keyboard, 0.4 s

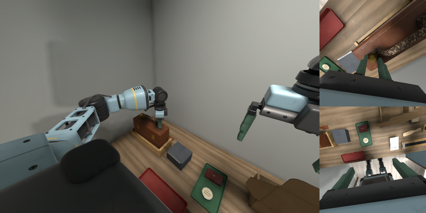R 243 189 146, 0 100 0, 78 0 -62, 110. L 1 447 526, 1 100 0, 1 0 100, 29. Base. Camera 658, 0 51 86, 100 0 0

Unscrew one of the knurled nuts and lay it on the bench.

L> a1 e35 x3
